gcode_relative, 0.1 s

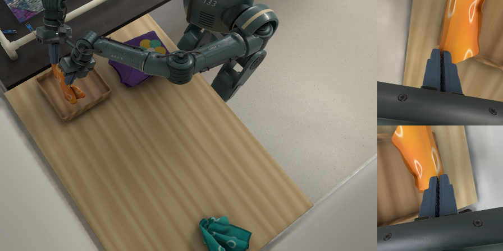R 630 -167 999, 44 41 -80, 88 -1 48, 2. L 631 -65 996, 47 -15 -87, -88 0 -47, 3. Base. Camera 789 751 2298, -28 -30 -91, -80 60 4

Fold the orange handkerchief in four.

T1 G91 G1 X0.0 Y0.0 Z0.0 A0.0 B0.0 C0.0 S4.3
T2 G91 G1 X0.0 Y0.0 Z0.0 A0.0 B0.0 C0.0 S0.4
